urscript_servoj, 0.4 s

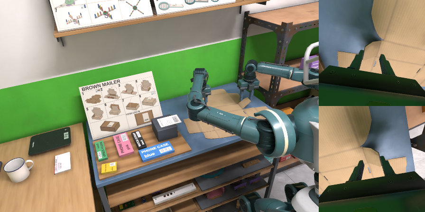R joints 91 1 -85 53 88 -92 57, 560 20 841, 2 3 -100, -7 -100 -3, 48. L joints 87 42 -80 68 -93 95 -157, 572 299 842, 1 -4 -100, -5 -100 4, 47. Torso joints 246. Base. Camera -559 712 1630, 83 -12 -54, -20 -98 -8
servoj([1.5820, 0.0094, -1.4826, 0.9283, 1.5326, -1.6128, 0.9891]) # right
rq_move(144) # right
servoj([1.5272, 0.7279, -1.3961, 1.1876, -1.6217, 1.6650, -2.7315]) # left
rq_move(147) # left
set_torso([0.246])
set_base([0.000, 0.000, 0.0000])

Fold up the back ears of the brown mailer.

servoj([1.5727, -0.0475, -1.4394, 0.8882, 1.5583, -1.5819, 0.8730]) # right
rq_move(186) # right
servoj([1.4954, 0.8508, -1.3491, 1.4127, -1.5403, 1.6529, -2.5082]) # left
rq_move(185) # left
set_torso([0.244])
set_base([0.000, 0.000, 0.0003])
